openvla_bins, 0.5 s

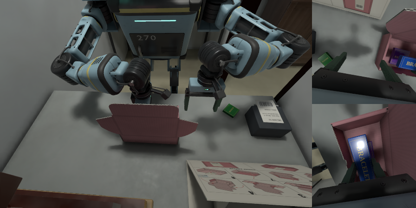R -30 35 610, 12 61 79, -7 80 -60, 44. L 172 13 577, 2 73 69, -100 -4 8, 99. Base. Camera 1390, -4 -60 -80

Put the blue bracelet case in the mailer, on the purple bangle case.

136 159 166 129 128 128 136 128 128 128 128 128 128 229 128 128 128
